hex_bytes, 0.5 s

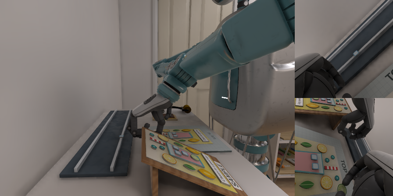R 60 196 590, -1 100 0, -66 -1 -75, 7, tips 18 31 107, 18 61 108, 7 45 63. L -6 196 429, 1 100 0, 100 0 3, 8, tips 17 -31 107, 18 -63 108, 7 -44 74. Base. Camera 234, 0 17 99, 100 1 0

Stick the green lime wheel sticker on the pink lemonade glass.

C478348AF7FE802402FFF800800800800800800800800800A3C4A7841800800800EB3800800800800800800800800800800800800
